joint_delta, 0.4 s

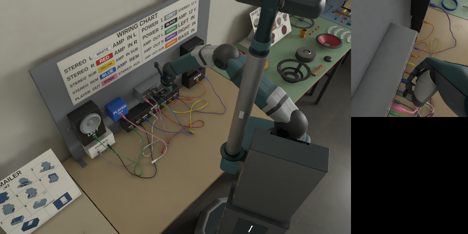R joints -70 58 76 31 115, 263 643 196, -36 61 -70, 62 -41 -67, 0, tips 15 35 106, 19 55 109, 6 45 63. Torso joints 803. Base. Camera -711 147 1326, 60 23 -77, 36 -93 0

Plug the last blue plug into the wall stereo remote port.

R499513470515500501t505519487i506478482m500500500 B500500500
